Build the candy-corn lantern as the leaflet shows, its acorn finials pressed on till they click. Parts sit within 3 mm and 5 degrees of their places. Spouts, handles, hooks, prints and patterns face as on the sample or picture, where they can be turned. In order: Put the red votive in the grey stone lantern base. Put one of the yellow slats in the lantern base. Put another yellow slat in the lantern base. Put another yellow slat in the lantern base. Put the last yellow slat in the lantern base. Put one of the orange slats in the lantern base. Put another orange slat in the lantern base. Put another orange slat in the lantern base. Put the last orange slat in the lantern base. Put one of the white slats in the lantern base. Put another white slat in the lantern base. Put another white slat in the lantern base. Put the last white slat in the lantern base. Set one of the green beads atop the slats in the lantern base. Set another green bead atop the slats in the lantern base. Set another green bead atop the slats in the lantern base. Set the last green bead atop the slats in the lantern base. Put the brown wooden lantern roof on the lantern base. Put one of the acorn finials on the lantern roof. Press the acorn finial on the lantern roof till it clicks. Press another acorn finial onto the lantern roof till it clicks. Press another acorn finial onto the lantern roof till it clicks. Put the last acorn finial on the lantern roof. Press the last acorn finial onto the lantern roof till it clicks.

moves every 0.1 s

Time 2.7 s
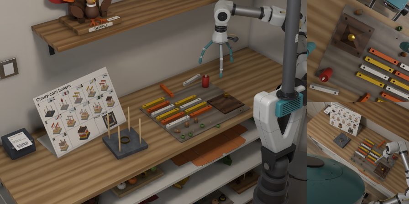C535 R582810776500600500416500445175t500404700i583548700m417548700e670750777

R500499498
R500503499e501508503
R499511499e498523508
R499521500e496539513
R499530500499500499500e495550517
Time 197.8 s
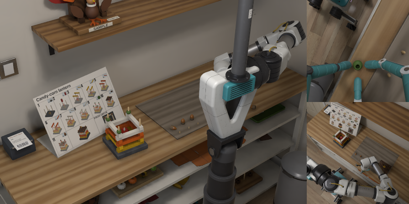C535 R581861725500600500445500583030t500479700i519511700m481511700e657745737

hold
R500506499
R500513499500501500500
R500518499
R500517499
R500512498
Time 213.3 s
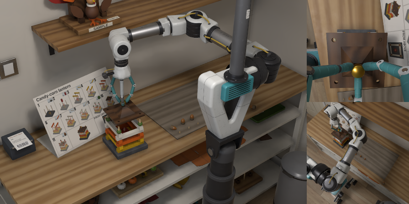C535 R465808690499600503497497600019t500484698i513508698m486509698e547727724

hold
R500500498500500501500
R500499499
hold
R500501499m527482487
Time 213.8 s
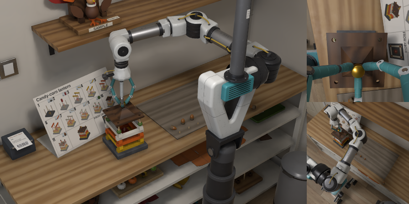C535 R465809690499600503497497600019t500484698i513508698m486509698e547727724

R500506499500501500500
R500511499
R500514499
R500516499
R500517499
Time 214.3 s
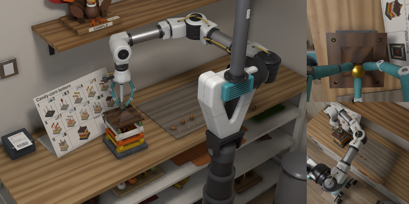C535 R465813690498600503498497600019t500484698i513508698m486508698e547730724

R500516498t500511497i485491495m514491495
Rt500499500i499500500m500500501
R500504498i501500500m499500500
Rt500499500i501501500m499501500
Rt500498499i501501499m499501499
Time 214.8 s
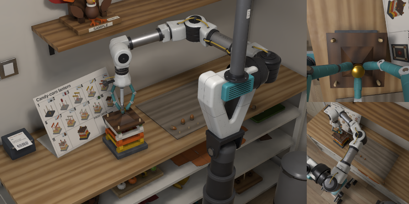C535 R465817690499600503498497600024t500482698i516510699m484510699e546732724

Rt500498500i501501500m499501500
Rt500498500i502501500
Ri501500500m499500500
Rt500499500i502501500m499500500
R500499499t500498501i502501501m498501501
Rt500497501i503501501m498501501
Rm498501501
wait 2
R500485497504500502500
R502472497507501505500
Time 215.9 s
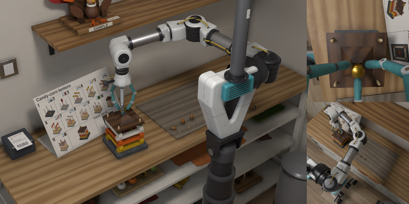C535 R465817690498600503498497600033t500477699i520511699m481511700e547731724

R507461501507504505500
R515461508504509504500
R528474522501514502500
R542490535499518501500
R553506545498521501500e555498536
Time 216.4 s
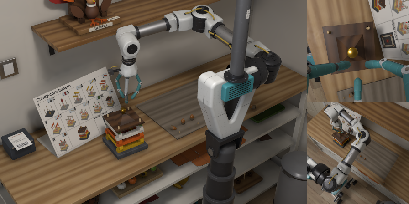C535 R472805696494599510512491599033t500477699i520511699m481511700e555722730

R559515550498523501500
R562520551497524501500
R562522551497524500500
R562523551497524500500
R561523551498524500500
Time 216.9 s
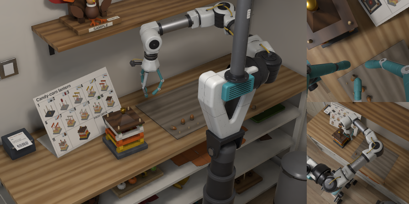C535 R496812717495600508543495590033t500477699i520511699m481511700e582725744

R561523550498524500500
R562523551498524500500e568511512
R562523551498524500500
R562522551498524500500
R562522551498524500500
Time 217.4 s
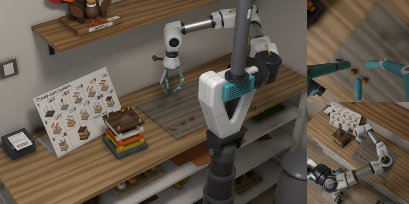C535 R519821737496600506568498573033t500477699i520511699m481511700e610730749

R561523551498524500500
R561523552499525500500
R562523551499525500500e554513491
R562522551499524500500e552512489
R562522551499524500500e547510488
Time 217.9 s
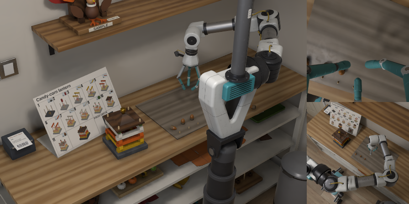C535 R544831758497600504589500545033t500477699i520511699m481511700e634736747

R562522551499524500500e541510488
R561522551499524500500
R562522552499524500500
R562522552499524499500
R562522552499525499500
